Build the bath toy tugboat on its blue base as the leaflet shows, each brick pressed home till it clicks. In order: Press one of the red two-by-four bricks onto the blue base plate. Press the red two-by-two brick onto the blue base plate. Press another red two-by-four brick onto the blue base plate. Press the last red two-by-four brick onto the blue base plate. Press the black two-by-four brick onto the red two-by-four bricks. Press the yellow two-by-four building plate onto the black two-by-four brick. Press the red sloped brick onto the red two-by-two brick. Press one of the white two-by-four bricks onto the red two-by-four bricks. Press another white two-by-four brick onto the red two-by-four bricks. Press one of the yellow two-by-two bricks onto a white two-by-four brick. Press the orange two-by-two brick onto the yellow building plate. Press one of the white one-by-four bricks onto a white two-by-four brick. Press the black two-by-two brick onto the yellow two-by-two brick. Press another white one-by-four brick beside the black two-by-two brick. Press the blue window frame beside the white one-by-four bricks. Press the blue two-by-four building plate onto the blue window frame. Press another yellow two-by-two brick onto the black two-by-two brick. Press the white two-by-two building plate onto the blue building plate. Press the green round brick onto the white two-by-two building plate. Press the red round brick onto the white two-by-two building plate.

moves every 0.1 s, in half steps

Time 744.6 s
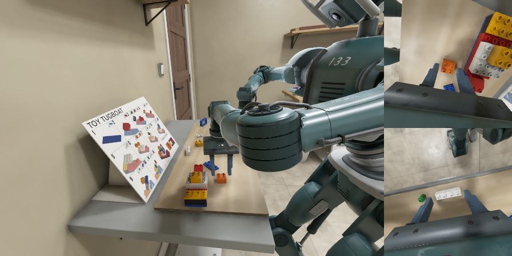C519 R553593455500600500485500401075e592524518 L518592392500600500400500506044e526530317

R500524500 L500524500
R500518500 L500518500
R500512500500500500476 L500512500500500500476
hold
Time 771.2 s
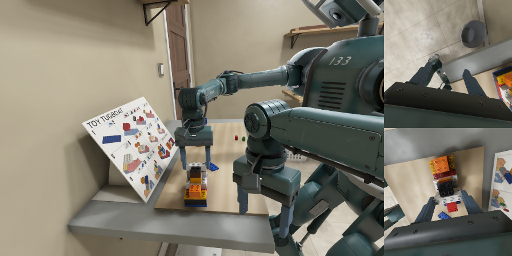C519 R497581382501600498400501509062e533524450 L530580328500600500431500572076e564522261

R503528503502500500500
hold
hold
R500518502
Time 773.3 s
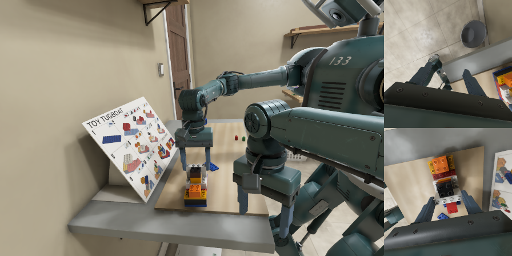C519 R497582383500600497400500509062e533525451 L530580328500600500431500572076e564522261

R500510502
R500502500500500500500
R500500500
hold
hold
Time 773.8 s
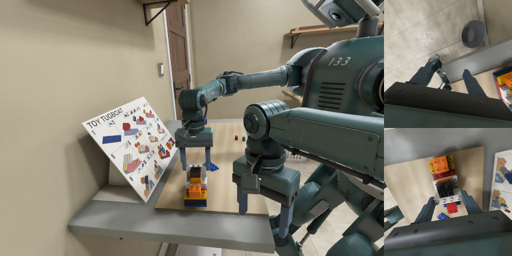C519 R497582383500600497400500509062e533525451 L530580328500600500431500572076e564522261

hold
R500500500500500500510
R500500500500500500509
hold
hold
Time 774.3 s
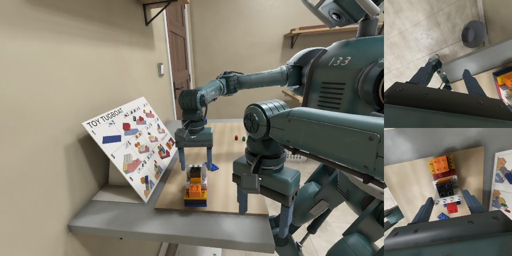C519 R497582383500600497400500509071e533525451 L530580328500600500431500572076e564522261

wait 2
R500492500
R500482502
R501468512500504500500
R503458528500510498504
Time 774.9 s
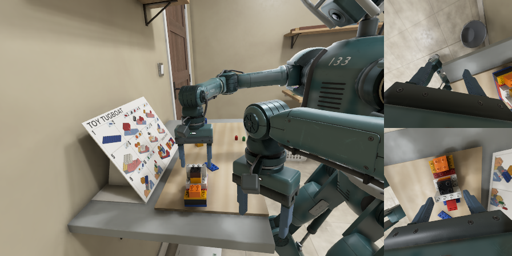C519 R497578384500600497401500510071e533523452 L530580328500600500431500572076e564522261

R505454554500520498500
R507452579502528500500
R510456607502538500500
R511460627500546498500
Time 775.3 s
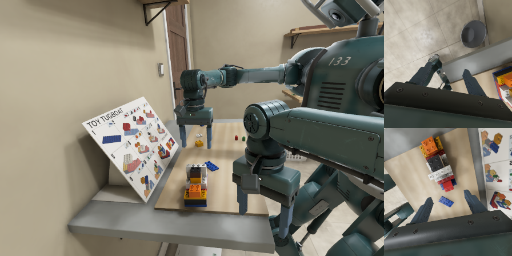C519 R499568400500600498405500530075e536518467 L530580328500600500431500572076e564522261

R511474639500550498500
R512490643501552498500
R512498641501552498500
R512500643501552498500
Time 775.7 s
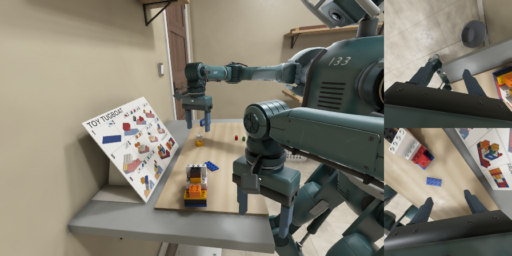C519 R501565430500600498423501564075e548518490 L530580328500600500431500572076e564522261

R513500645501552498500
R512500643501552498500
R512502641501552498500
R512502641502552500500e574498552
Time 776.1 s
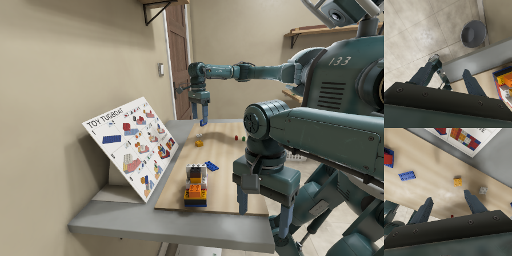C519 R504565462500600498454502589075e565518506 L530580328500600500431500572076e564522261

R513506645502552500500e571498544
R511514644500550500500e561500532
R511528644500550500500
R511538644502552500500
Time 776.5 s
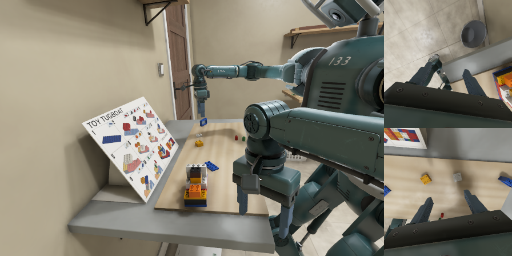C519 R506568493500600498491502600075e579519514 L530581328500600500431500572076e564522261

R512544643502552500500
R512546641502552500500
R512548641502550500500
R510548633502548500500
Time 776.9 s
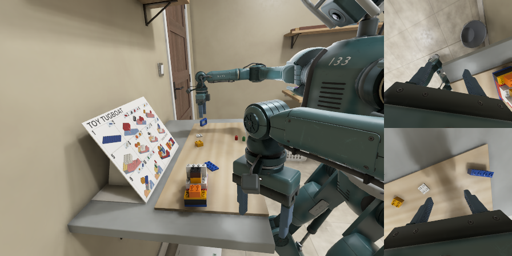C519 R509578524500600499530501595075e584521516 L530580328500600500431500572076e564522261

R507544614502542501500
R506538591502534501500
R503528561502522500500
R501518537502512500500
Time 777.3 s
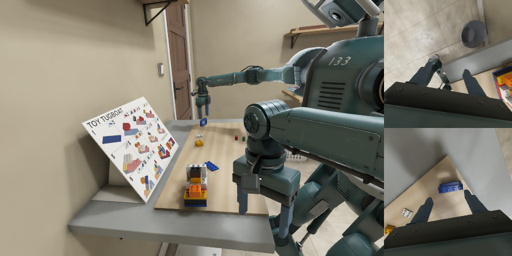C519 R511586545500600499554500584075e579524514 L530580328500600500431500572076e564522261

R498508515
hold
hold
hold
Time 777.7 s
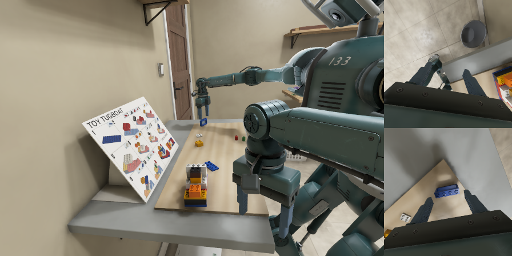C519 R511587547500600500555500583075e578525513 L530580328500600500431500572076e564522261

hold
hold
hold
R500512500500502500500
R500526500
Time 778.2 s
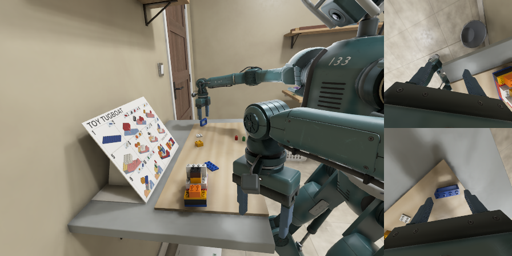C519 R511589547500600500556500583075e578525513 L530580328500600500431500572076e564522261

R500536498
R500536498
R500528500
R500516500500500500476
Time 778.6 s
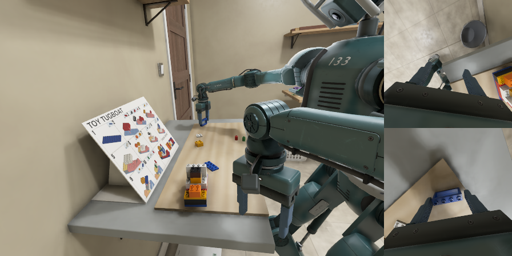C519 R511595546500600500556500583075e577528512 L530580328500600500431500572076e564522261

R500506500
hold
hold
hold
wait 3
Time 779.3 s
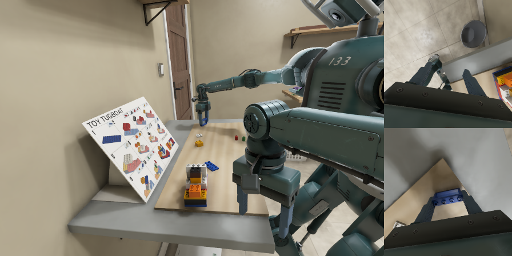C519 R511596546500600500556500583063e577528512 L530580328500600500431500572076e564522261

R500494498
R500484492500498500500
R497468472500490500500
R496456450500480500500
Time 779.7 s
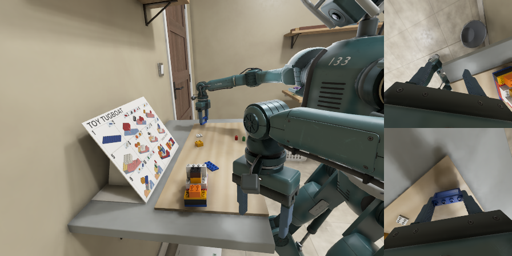C519 R510591542500600500552500586063e579526513 L530580328500600500431500572076e564522261

R493450421500470500500e528476514
R491448397498462500500e528476512
R490448377498454500500e514482507
R490454367500450498500e498488500
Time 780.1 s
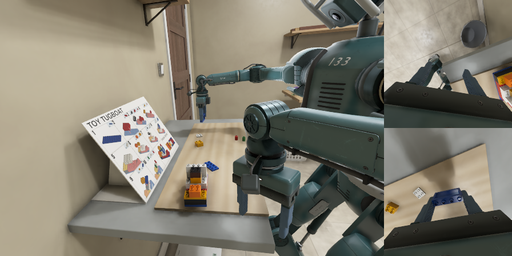C519 R509580519500600501524500597063e584522516 L530580328500600500431500572076e564522261

R489464361500448498500
R488476359498446499500
R486488359498446500500
R486496359500448500500
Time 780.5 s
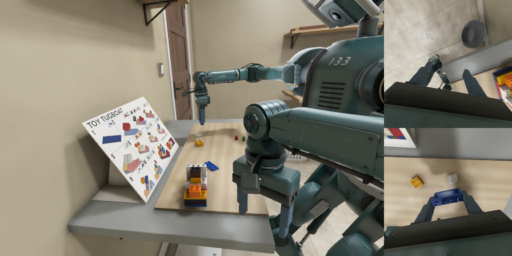C519 R506575489500600500484499599063e579521514 L530580328500600500431500572076e564522261

R488500359500448498500
R489502361500448498500e436498464
R489502361498446500500
R487500361498446500500
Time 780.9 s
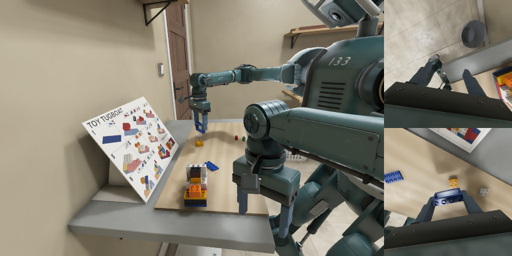C519 R504575459500600500447500585063e565521506 L530580328500600500431500572076e564522261

R487500361500448500500
R489502361500448500500
R489506363500448500500
R489508363500448500500
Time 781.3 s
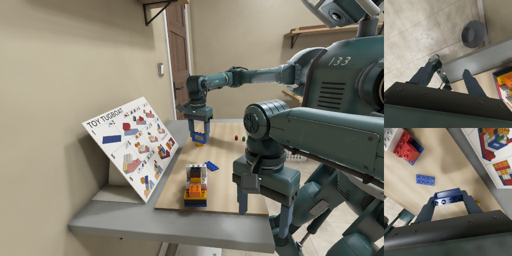C519 R501576429500600501418500558063e549522491 L530580328500600500431500572076e564522261

R487512363500448500500e437498402
R488514365498450500500
R489514373498454500500
R491516389498458500500
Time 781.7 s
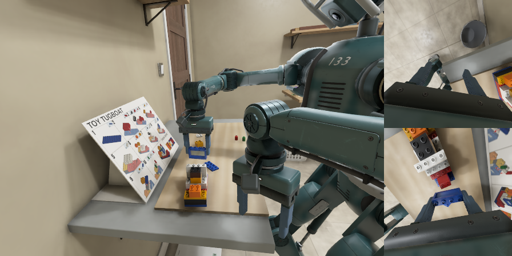C519 R499579400501600500403501524063e537523468 L530580328500600500431500572076e564522261

R491516414500466502500
R493514438500476502500
R497508464498486500500
R498504484
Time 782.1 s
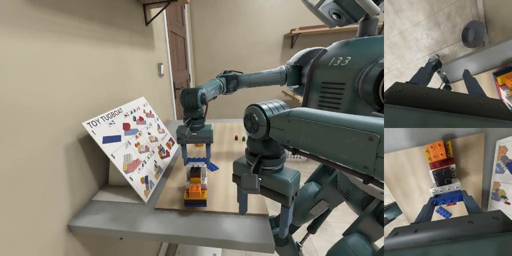C519 R498582389500600500400500509063e533524455 L530580328500600500431500572076e564522261

R499502496
hold
hold
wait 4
R499504496
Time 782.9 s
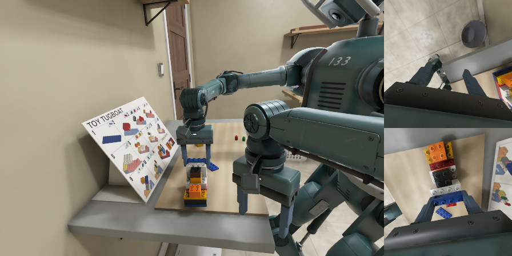C519 R498582389500600500400500509063e533525455 L530580328500600500431500572076e564522261

R498506492500500498500
R499508494
R500508498
R502512501
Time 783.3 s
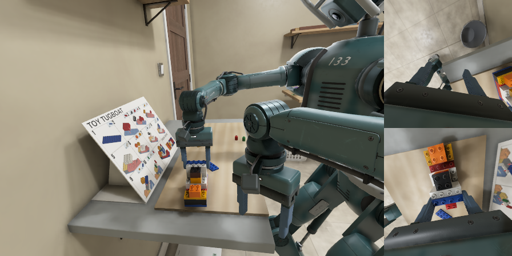C519 R498584388501600499400501509063e533525454 L530580328500600500431500572076e564522261

R502514501
R503518503501500498500
R503522503
R503520503
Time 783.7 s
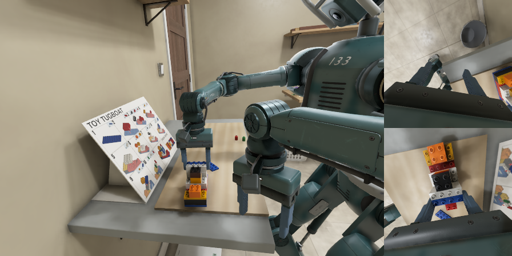C519 R498584388501600499400501509063e533526454 L530580328500600500431500572076e564522261

hold
R502508501
R500500502502500500500
R500498500
hold
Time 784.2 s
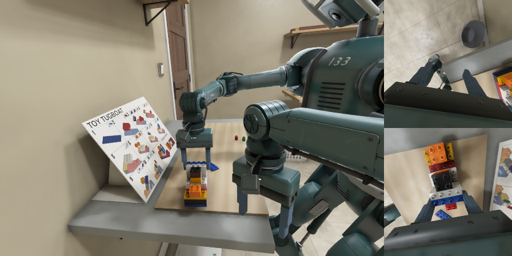C519 R498584388501600500400501509063e533526454 L530581328500600500431500572076e564522261

hold
hold
R500500500500500500510
R500500500500500500509
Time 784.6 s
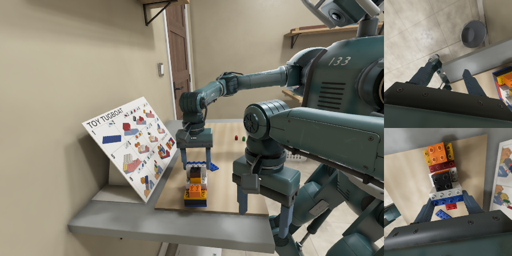C519 R498584387501600500400501509069e533526454 L530580328500600500431500572076e564522261

hold
hold
hold
hold
R500486500 L498500511500502500500
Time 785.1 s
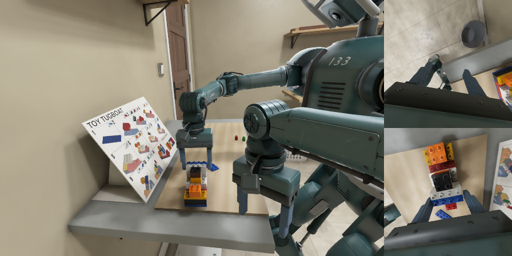C519 R498584388501600500400501509072e533526454 L530580328500600500431500572076e564522261

R500472502 L494500524
R501458512498504500500 L489500546500504500500
R500450527498510500472 L484500570500506500500
R502454551500520500500 L480500594500506500500
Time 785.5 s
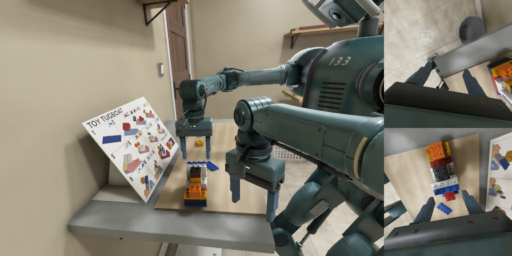C519 R498575392500600499401500514061e534522457 L527580340500600500434500575076e554523267

R502464574500528500500 L476500611500508500500
R504480600500538500500 L472500622500510500500e411500600
R504494618500544500500 L473502626502510501500
R505502629500548500500 L471504626502510501500
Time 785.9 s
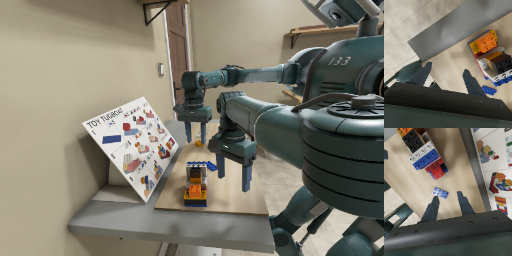C519 R498571414500600499409500542044e539520474 L521581366500600500439500579076e536524289

R505506629501548498500 L471508625500510500500
R505520631501550498500 L471516626500510500500
R505536631500548500500 L473526624500510502500
R505550631500548500500 L474532622502510501500
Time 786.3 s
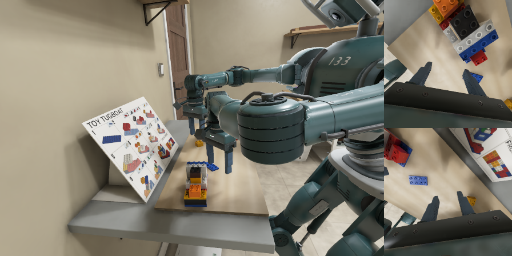C519 R499577442500600499431501572044e551522494 L516585393500600499445501583076e526526316

R503556623500546500500 L475534615502508501500
R501560607502540500500 L477536598500508502500
R503558586502532500500 L482534579500508502500
R502544559500522500500 L486524553
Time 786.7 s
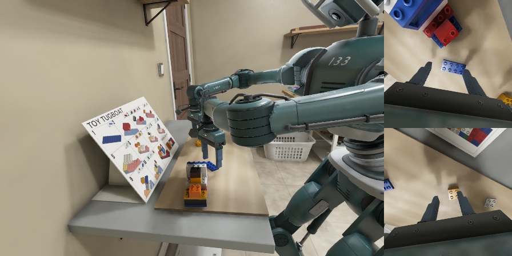C519 R500589464501600500453500588044e562527504 L512592413500600499450501586076e526530338

R503528536500514502500 L491516529
R500514516 L495508512
hold
R500500498 L498500500
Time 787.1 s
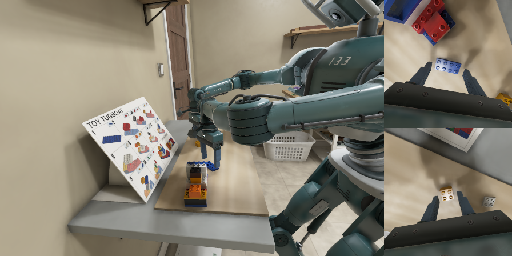C519 R500592467500600500457500590044e565528505 L511593416500600500450500586076e527531343

L500500500500502500500
hold
L500500500500500500500
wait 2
R500508500 L500508498
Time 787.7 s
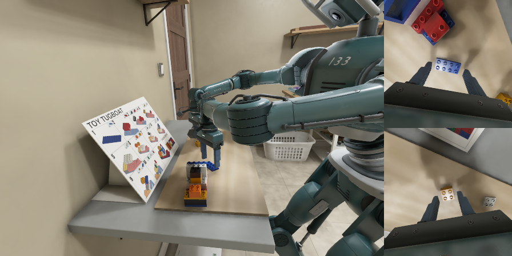C519 R500592467500600500457500590044e565528505 L511593416500600500450500587076e527531343

R500518502500502500500 L500514498
R500526502 L500518498
R500526500 L500518500
R500520500 L502514501
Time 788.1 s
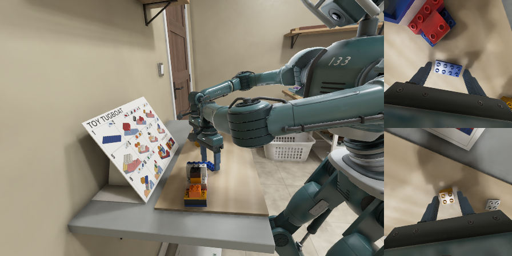C519 R500596467500600500458500591044e565530505 L510596416500600500450500587076e527533343

R500512500500500500476 L502508501500502500476
R500506500 L500502500
hold
hold
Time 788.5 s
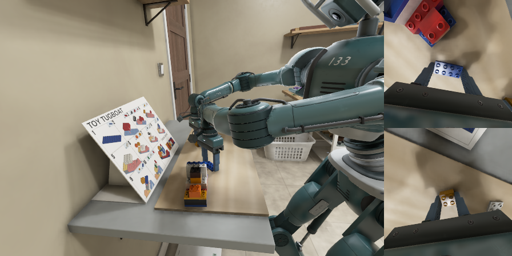C519 R500598467500600500458500591031e565530505 L511597416500600500451500587063e527533343

hold
hold
L500484498500498500500
L496466493500492500500
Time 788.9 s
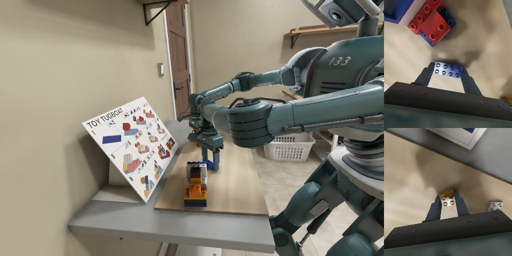C519 R500598467500600500458500591030e565530505 L510595416500600500450500587063e527533343

L491442480500480500500
L482422461500466500500
L475416447500452500500
L470420435500440500500
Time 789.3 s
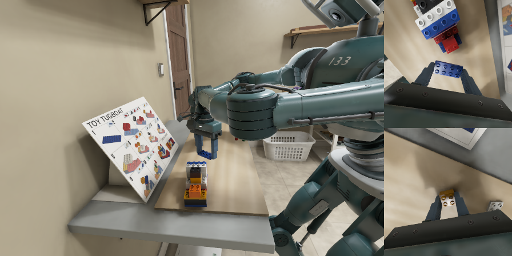C519 R500598467500600500458500591030e565530505 L506579406499600500427500568063e525525335

L470440429500434500500
L470464427500436500500
L471486431500440498500
L473498439500444500500
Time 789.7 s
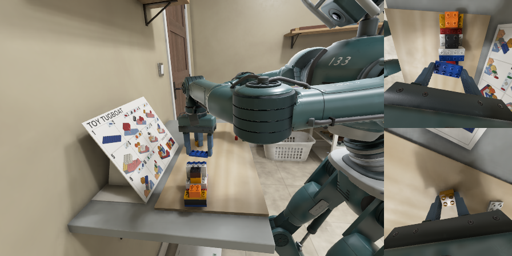C519 R500598467500600500458500591030e565530505 L500572391500600500404500528063e525521322

L481506455500458500500
L487508472498474500500
L493508487498488500500
L497508497
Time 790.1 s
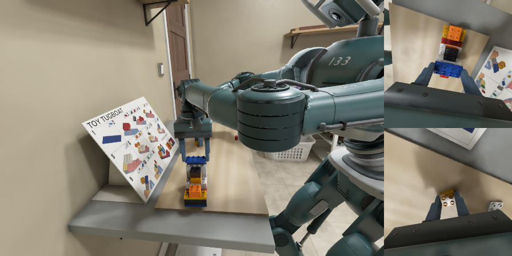C519 R500598467500600500458500591030e565530505 L497573386500600500401500511063e526522316

L500504500
hold
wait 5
L500504500502498500500
L500510502504498499500
